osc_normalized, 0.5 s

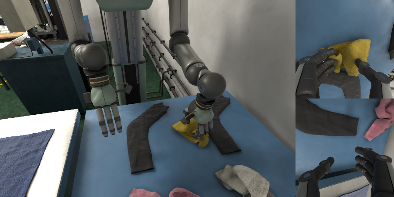R 526 -126 981, 37 6 -93, 92 14 37, 50, tips 0 -35 145, 23 32 146, 0 33 147, -23 33 146. L 527 194 896, -17 1 -98, -93 -34 16, 46, tips 0 33 145, 23 -31 147, 0 -31 146, -23 -31 146. Base. Camera 898 -68 1378, -77 15 -62, 21 98 -2

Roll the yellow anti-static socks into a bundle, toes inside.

[-0.002, -0.001, 0.001, 0.000, 0.000, 0.000, 0.21, 0.000, 0.000, 0.000, 0.000, 0.000, 0.000, 0.000, 0.000, 0.000, 0.000, 0.000, 0.000, -0.079, -0.027, 0.104, -0.018, -0.438, -0.001, 0.27, 0.000, 0.000, 0.000, 0.000, 0.000, 0.000, 0.000, 0.000, 0.000, 0.000, 0.000, 0.000, 0.000, 0.000, 0.000]
